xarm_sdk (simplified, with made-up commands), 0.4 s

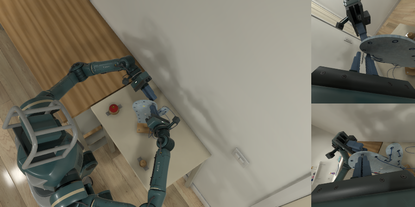R 525 6 327, 19 93 -30, 62 -35 -70, 2. L 549 53 326, 20 -93 -30, -36 21 -91, 15. Base. Camera 205 -553 1754, 22 36 -91, 89 -45 3
right.set_servo_cartesian([525.0, 5.8, 326.5, -113.2, -40.3, 4.0])
right.set_gripper_position(15)
left.set_servo_cartesian([548.6, 52.8, 325.7, -108.2, -17.2, -162.5])
left.set_gripper_position(117)
base.move(0.0, 0.0, 0.0)

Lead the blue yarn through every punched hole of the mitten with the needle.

right.set_gripper_position(0)
left.set_servo_cartesian([548.5, 52.8, 326.7, -108.2, -17.2, -162.0])
left.set_gripper_position(1)
base.move(0.1, 0.1, 0.0)
